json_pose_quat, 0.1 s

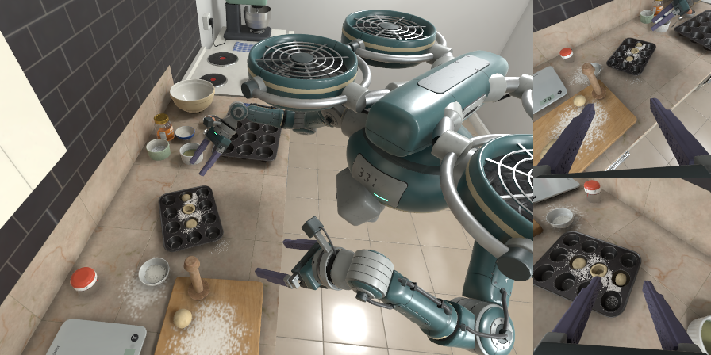R 292 -525 1045, 73 -5 -68, -7 -100 0, 60. L 376 -38 1186, 13 -75 -65, -98 -17 0, 80. Camera 620 206 1763, -47 -54 -70, -77 64 2
{"right": {"position": [0.292, -0.525, 1.045], "rotation": [0.012, 0.917, -0.032, 0.397], "gripper": 0.060}, "left": {"position": [0.376, -0.038, 1.186], "rotation": [0.270, 0.695, -0.583, 0.321], "gripper": 0.080}}

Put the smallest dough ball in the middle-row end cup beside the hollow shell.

{"right": {"position": [0.283, -0.525, 1.056], "rotation": [0.013, 0.917, -0.033, 0.398], "gripper": 0.080}}
